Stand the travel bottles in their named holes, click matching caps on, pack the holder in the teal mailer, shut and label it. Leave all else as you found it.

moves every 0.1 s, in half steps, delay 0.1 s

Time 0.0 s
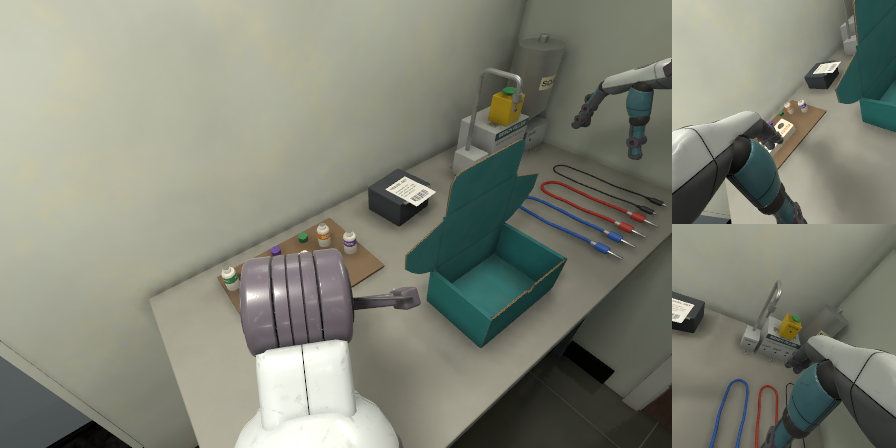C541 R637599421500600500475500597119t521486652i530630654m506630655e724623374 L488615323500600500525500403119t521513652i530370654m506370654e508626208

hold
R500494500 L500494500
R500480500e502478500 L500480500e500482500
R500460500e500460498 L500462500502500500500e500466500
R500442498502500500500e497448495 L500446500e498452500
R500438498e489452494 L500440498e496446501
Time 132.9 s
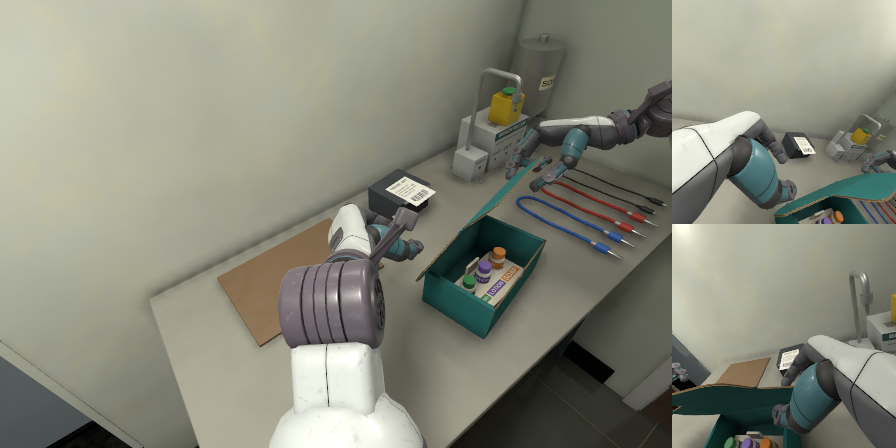C541 R588605397434559453443502582016t521532653i523584655m508554593e686611305 L521596350567559545557498418017t522468654i523415655m509446593e508624204

hold
R500500498 B500498501
R503500496 L500500502500502500500 B501495504
R505500497500502500500i499500500 L500500502 B501492506
R507502497 L501500504500502500500 B501491506
R504502499 B501493503
hold
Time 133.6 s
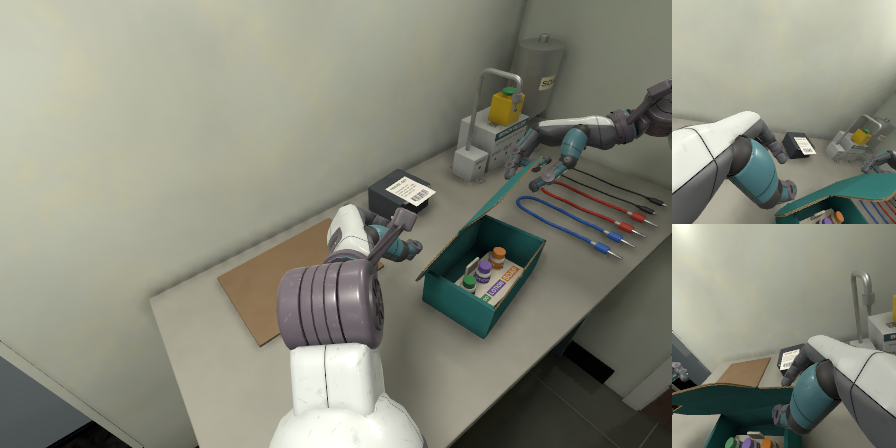C541 R588605397435559453443502582017t521532653i523584655m509554593e687612306 L520596350567559545557498418017t522468654i523415655m509446593e509624204

B500499500
R498500498 B500499501
R500500498500502500500 L498500498500502500500 B500499502
R504500499 B500498502
L502500502 B500496502
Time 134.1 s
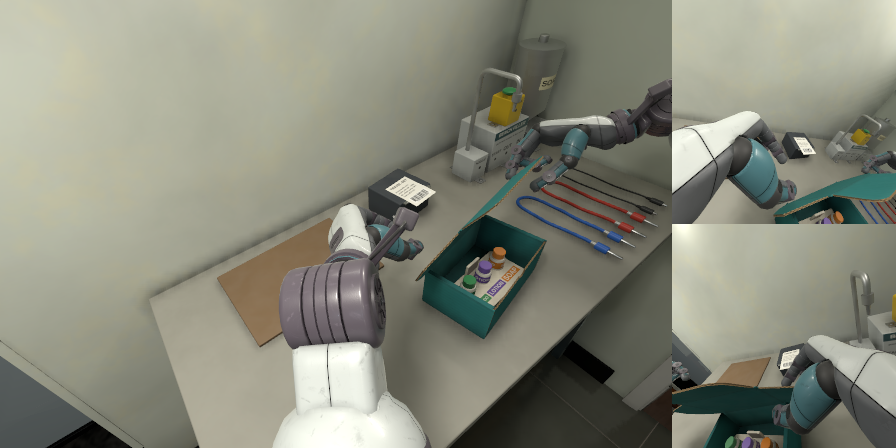C541 R588605397435559453443502582017t521532653i522585655m509554593e688612307 L521596350567559545557498418017t522468654i523415655m509446593e510624205

R502500498 L500500502 B500495503
R502500498500502500500i500500499 B501495503
R502500498 L500500502500502500500 B501495503
R503500496 B501494504
R503500496500502500500t501499500 L498502502500502500500 B501493505
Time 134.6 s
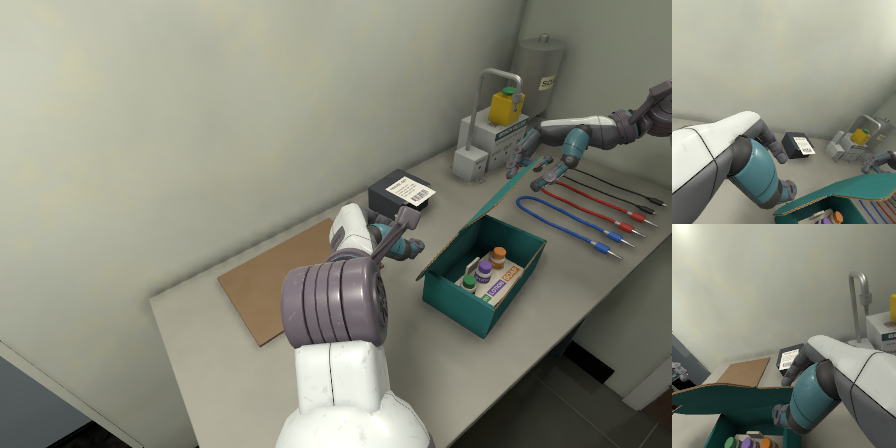C541 R589605397434559453443502582017t521532653i523584654m509554593e690613307 L521596350567559545557498418017t522468654i523415655m509446593e512624205

R505500497i500500501 L500500502500502500500 B501492505
R505500497500502500500 B501492505
R505502497500502500500 L502500502500502500500 B501491505
R505502495 L500502502 B501491506
R505500495500502500500 L498500502500504500500 B501490506
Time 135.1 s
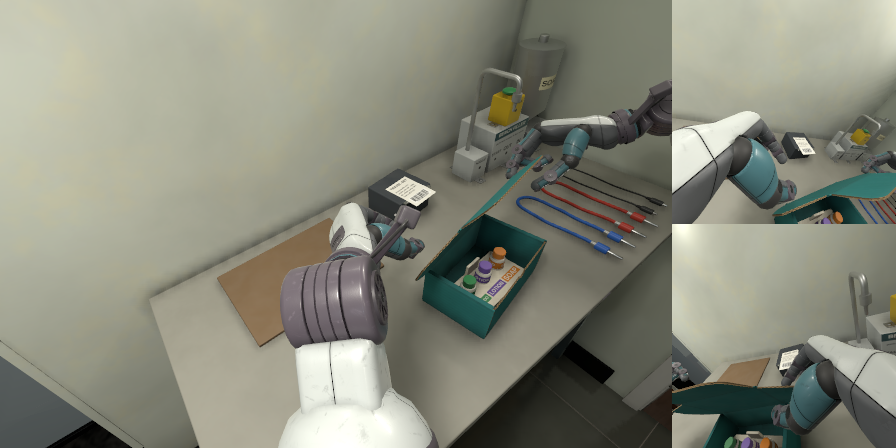C541 R589605397434559453443502582018t521531653i523585655m509554593e692615309 L521596350567559545557498418017t522468654i523415655m509446593e514623205

R505500497i500499499 L500500502 B501490507
R505500497500504500500 L500500502500504500500 B501490507
R505500495i500499499 B501489507
R505500493500504500500 L498498502500502500500 B501489507
R505500495i500500501 L500500502500502500500 B501489507
